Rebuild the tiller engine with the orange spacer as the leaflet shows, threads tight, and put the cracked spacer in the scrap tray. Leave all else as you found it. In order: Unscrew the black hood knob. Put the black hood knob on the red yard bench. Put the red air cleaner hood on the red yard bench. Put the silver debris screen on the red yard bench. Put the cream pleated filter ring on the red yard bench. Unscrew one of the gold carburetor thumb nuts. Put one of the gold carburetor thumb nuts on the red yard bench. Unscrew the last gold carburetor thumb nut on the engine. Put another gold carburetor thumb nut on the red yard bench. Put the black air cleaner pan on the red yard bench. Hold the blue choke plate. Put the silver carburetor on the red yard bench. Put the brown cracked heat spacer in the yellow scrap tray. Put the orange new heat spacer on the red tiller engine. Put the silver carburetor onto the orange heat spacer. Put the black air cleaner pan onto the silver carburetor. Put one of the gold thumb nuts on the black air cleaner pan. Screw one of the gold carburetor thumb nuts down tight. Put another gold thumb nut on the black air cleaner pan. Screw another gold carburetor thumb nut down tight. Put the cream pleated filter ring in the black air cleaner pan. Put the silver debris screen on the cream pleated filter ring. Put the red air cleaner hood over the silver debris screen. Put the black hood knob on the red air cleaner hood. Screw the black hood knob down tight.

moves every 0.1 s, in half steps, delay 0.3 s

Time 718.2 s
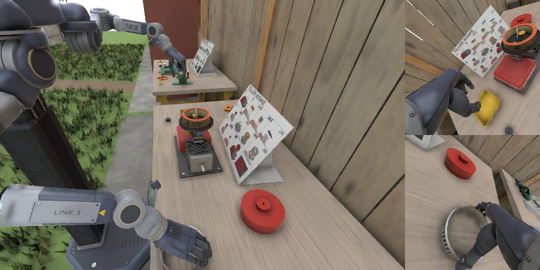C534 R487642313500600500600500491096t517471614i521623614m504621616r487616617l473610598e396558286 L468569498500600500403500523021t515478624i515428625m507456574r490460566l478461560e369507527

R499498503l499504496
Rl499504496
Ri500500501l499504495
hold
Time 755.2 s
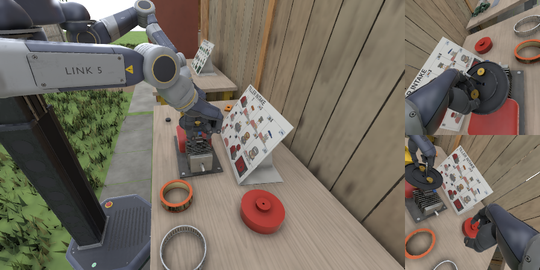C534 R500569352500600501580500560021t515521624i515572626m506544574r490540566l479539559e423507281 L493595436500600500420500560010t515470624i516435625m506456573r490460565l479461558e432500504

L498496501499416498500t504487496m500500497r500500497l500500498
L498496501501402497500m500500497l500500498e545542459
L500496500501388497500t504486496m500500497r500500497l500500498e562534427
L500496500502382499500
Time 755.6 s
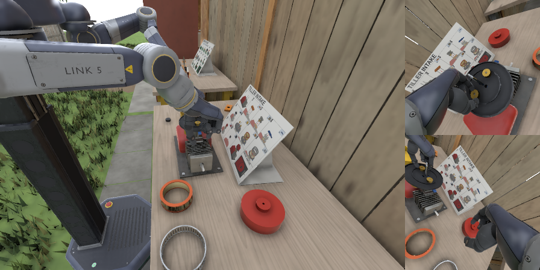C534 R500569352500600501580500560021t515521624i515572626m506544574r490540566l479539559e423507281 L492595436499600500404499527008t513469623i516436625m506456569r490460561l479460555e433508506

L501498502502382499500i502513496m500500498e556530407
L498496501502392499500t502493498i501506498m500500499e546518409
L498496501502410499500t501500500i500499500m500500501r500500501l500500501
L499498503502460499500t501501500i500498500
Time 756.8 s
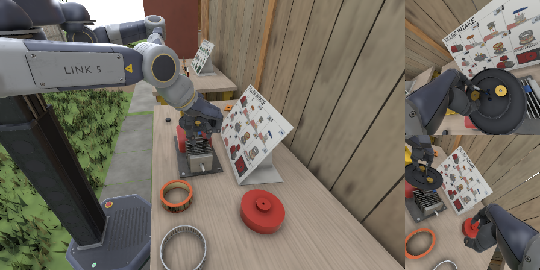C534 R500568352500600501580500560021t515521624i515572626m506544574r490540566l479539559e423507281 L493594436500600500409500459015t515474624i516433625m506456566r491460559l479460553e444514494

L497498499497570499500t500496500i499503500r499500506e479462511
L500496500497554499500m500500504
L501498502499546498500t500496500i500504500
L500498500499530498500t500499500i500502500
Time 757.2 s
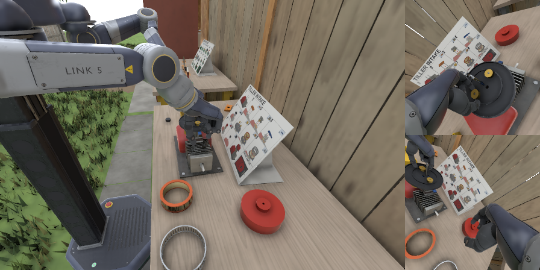C534 R500569352500600501580500560021t515521624i515572626m506544574r490540566l479539559e423507281 L492595436499600501405498531016t515475624i515432625m506456570r490460562l479461556e433507506

L498498501499496498500t501495499i501506499m500500499r500500499l500500499
L497500502500468500500t501488496i502512496m500500497r500500497l501500497
L496500500500456500500t501485495i502515495
L497498499500442500500m500500497r500500497l501499497e512526497
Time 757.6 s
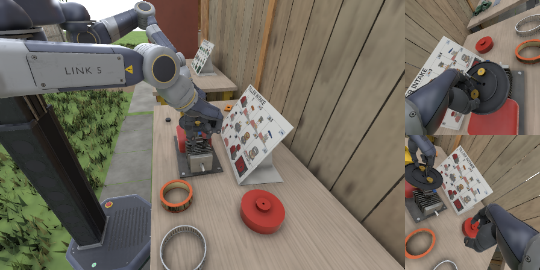C534 R500569352500600501580500560021t515521624i515572626m506544574r490540566l479539559e423507281 L493594436500600501421500561011t515471624i515434625m506457574r490460566l478461559e432502506

L498496501499426498500t503486496i502516495m500500497r500500497
L498498501499416498500m500500497l501499498e535534470
L500498500500404500500t503485496m500500497r500499497l500500498e551526443
L500498500500390500500i502514496m500500497l500500498e560528423
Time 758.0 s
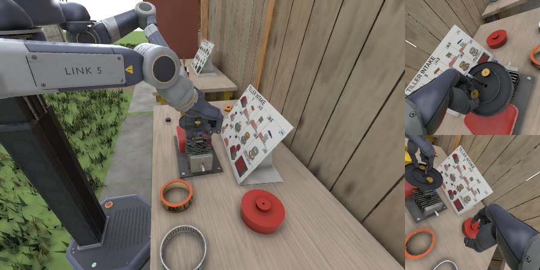C534 R500569352500600501580500560021t515521624i515572626m506544574r490540566l479539559e423507281 L492594436499600501405499533008t514469623i515436625m506456571r490460562l479461556e434503504

L500498500500382500500
L498498501502384499500t503483495m500500497r500499498l500499498e549534414
L498498501502400499500
L498498501500422500500
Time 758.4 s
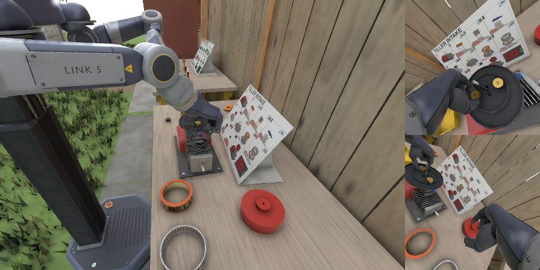C534 R500568352500600500580500560021t515521624i515572626m506544574r490540566l479539559e423507281 L492594436500600499408500462009t514470624i515438625m507456567r490459559l479460553e443510494

L499498503501456502500t505483495m500499498r500499499l500499499
L499498503501484502500
hold
Lt505484495i502512496r500499499
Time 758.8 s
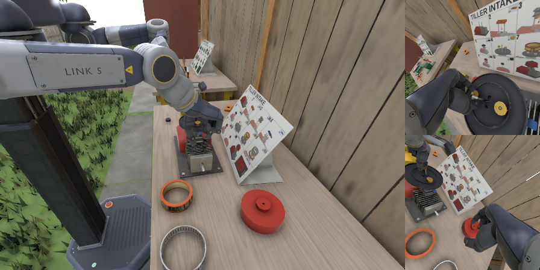C534 R500569352500600501580500560021t515521624i515572626m506544574r490540566l479539559e423507281 L492594436501600500458500409008t513470624i515437625m507456564r490458557l478459552e451518479

Lt503488497i501509497
L499498503500504500500t501496499i500503499
L499498503500510500500t500501500i500499500r500501501e497488507
L499498503498532501500t500502500i500498500e493484519
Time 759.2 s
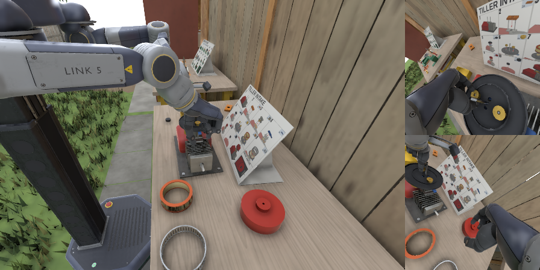C534 R500569352500600501580500560021t515521624i515572626m506544574r490540566l479539559e423507281 L492594436500600501465501406009t514470624i515437625m507455562r490457556l478458551e452519477

L499500503498558501500t500503500i500497500
L499500503500586500500i500497500e472470561
L497500502500608500500t500502500e459462576
L494498502498616501500e447464584
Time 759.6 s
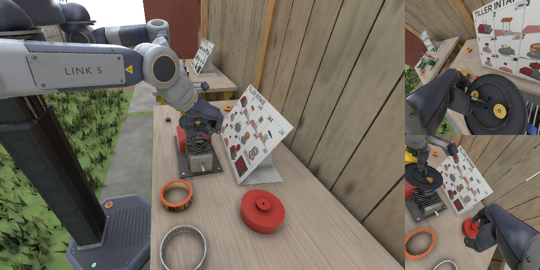C534 R500569352500600501580500560021t515521624i515572626m506544574r490540566l479539559e423507281 L493594436500600501454500411012t513473624i515436625m507455562r490458557l478458551e451517479

L494498502498616501500m500500501l500500501e440468581
L496498500499604498500i500499500m500501505r500501504l500501501
L496500500497590499500t501500500m500502507l501502505e456472543
L496500500498580501500t501495500i500504500m500501510r500501508l501502508
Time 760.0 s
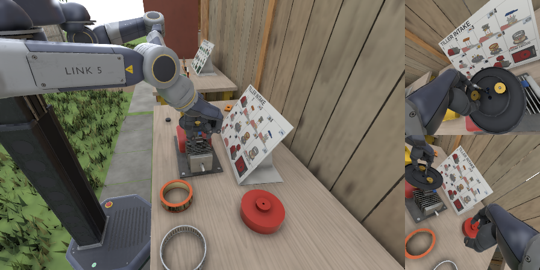C534 R500568352500600501580500560021t515521624i515572626m506544574r490540566l479539559e423507281 L493594436499600501406500467016t514475624i515433625m507455562r490458557l478458551e443510494

L498498501498562501500i500504500
L500496500497546499500t501495500i500499500
L500498500499540498500t501498499i501503499
L499498503499524498500t501494498i501509498m500499498r500500498l500500498
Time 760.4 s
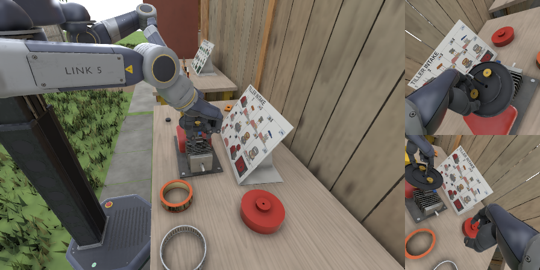C534 R500569352500600501580500560021t515521624i515572626m506544574r490540566l479539559e423507281 L492595436499600501407499536015t514474624i515432625m507457570r490459562l479461556e433503504

L498498501499494498500t501487496i502515496m500500497r500500497e502502499
L497498499500470500500t500485496i502515496m500500497l501500497e504508500
L496498500500460500500t500485496i502515496m500500497r500500497e502530511
L497500502500444500500m500500497r500500497l501499498e505558516
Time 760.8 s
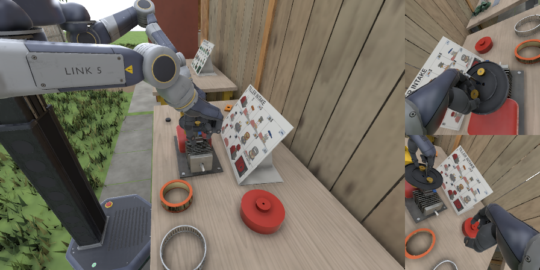C534 R500569352500600501580500560021t515521624i515572626m506544574r490540566l479539559e423507281 L492594436500600501421500561010t516470624i515434625m507457573r490459565l479461559e432500504

L498498501500424500500t503485495i502515495m500500497l500500498
L499498503499410498500m500500497r500500497l500500498e537546469
L501498502499396498500e555534438
L501498502500386500500m500500497r500499497l500499498
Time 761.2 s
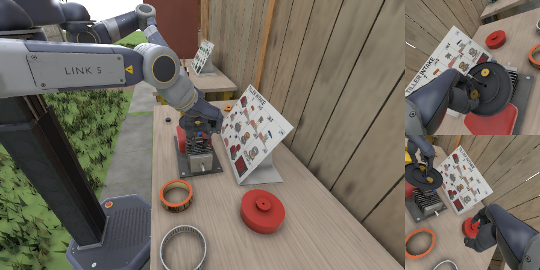C534 R500569352500600501580500560021t515521624i515572626m506544574r490540566l479539559e423507281 L492594436499600501406499534008t514469624i516436625m507456569r490459561l479460556e433506506

L501498502502382499500e560534412
L499498503502386499500t502488497i501509498l500500499
L499498503503402501500t501496499i500502499m500500501r500501501l500501501e535528425
L498498504501432502500t501500500i500499500m500500502
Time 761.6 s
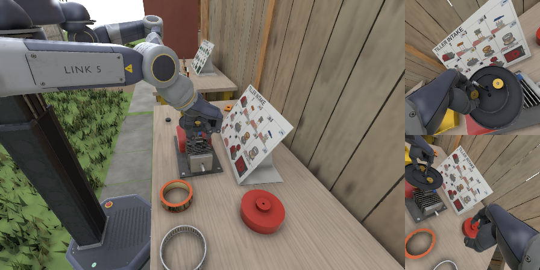C534 R500568352500600500580500560021t515521624i515572626m506544574r490540566l479539559e423507281 L492594436500600499409499460009t514470624i516437625m507456566r491459558l479460553e443516495

L498498504500492500500t501502500i500497500
L498498504500550500500i500497500e488480529
L498498504500590500500t501501500
L497498502501610502500e457464580
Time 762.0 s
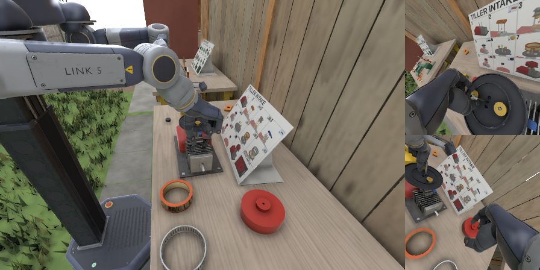C534 R500569352500600501580500560021t515521624i515572626m506544574r490540566l479539559e423507281 L493594436500600500457500410010t513472624i515436625m507456566r491460558l478460553e451522480

L497500502501618502500e445462585
L496500500500616500500
L496500500498606501500t500501500m500500501r500500501l500500501e442470566
L496500500498596501500m500500502r500500502e455458541
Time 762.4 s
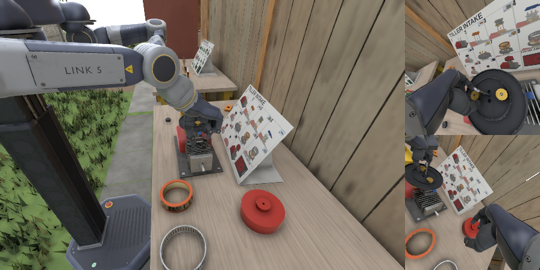C534 R500569352500600501580500560021t515521624i515572626m506544574r490540566l479539559e423507281 L493594436500600500414500448014t514474624i515433625m507456566r491460559l478461554e445516492

L496498500497580499500t501495501i500502501m499500508r499500507l501500506e472446516
L498496501497560499500t501495501i500497501
L500496500497548499500t501498500i500499500l500500504
L500498500499538498500t501495498i501507498m500500501l500500501
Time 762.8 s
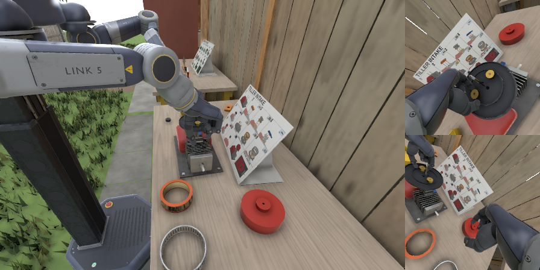C534 R500569352500600501580500560021t515521624i515572626m506544574r490540566l479539559e423507281 L492595436499600501403499526015t514474624i515433625m507456567r491460560l478461554e434508506

L499498503499508498500t501489497i501514497m500500497r500499498l500500498
L498498501500478500500t501483495i502518495r500500497
L497498499500462500500t501483495m500500497r500500497l501500497e511488484
L497500499500450500500m500500497r500500497
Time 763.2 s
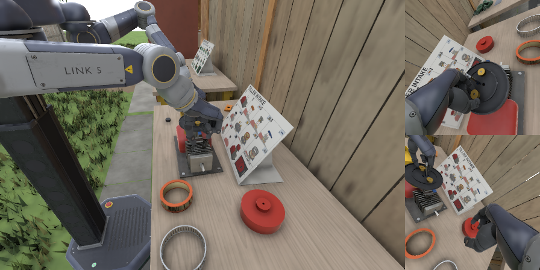C534 R500569352500600501580500560021t515521624i515572626m506544574r490540566l479539559e423507281 L492594436500600501420499560011t515470624i516433625m506457574r490460566l479461560e432502506

L498498501500434500500m500500497r500500497l501499498e517534496
L499498503499422498500t503484495m500500497r500500497l501500498
L499498503499410498500m500500497r500499497l500500498e542532459
L499498503500396500500
